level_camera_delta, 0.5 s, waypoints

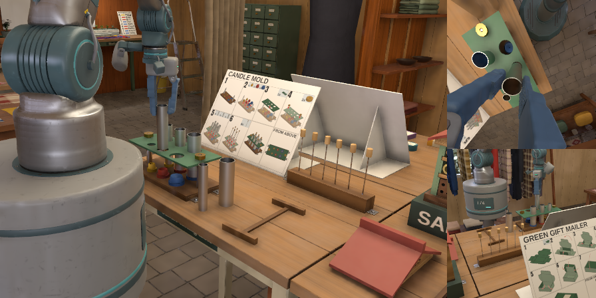R -180 306 1185, -1 100 0, -100 -1 3, 31. Base. Camera 522, 1 33 94, 100 -3 0

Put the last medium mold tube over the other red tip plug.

R500508500500500500469 B500500500
